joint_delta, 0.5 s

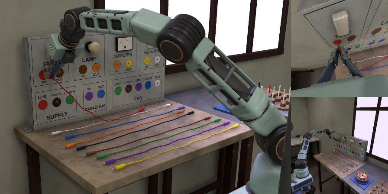R joints -54 44 -53 61 24 44 14, 751 271 221, 72 0 -70, -1 -100 -1, 10. Torso joints 220. Base. Camera -421 831 504, 74 -62 -28, -64 -77 2

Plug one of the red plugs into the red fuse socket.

R513512504479502501502490
